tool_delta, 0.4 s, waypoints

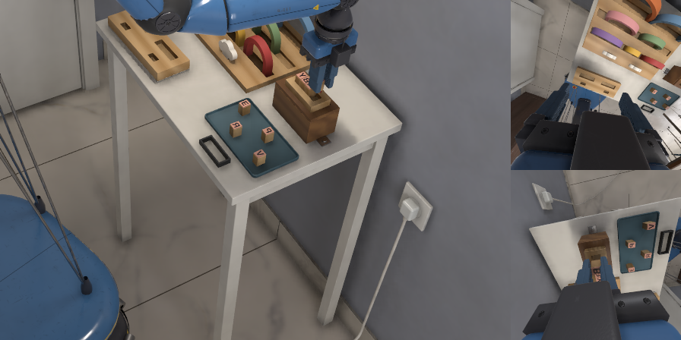R 227 1111 1202, 0 100 0, -84 0 -55, 19. L -80 988 1487, 0 100 0, 73 0 -68, 94. Base. Camera 1243, 7 75 66, 100 -9 0

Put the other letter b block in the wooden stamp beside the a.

R500500512500500501481 L500500500 B500500500
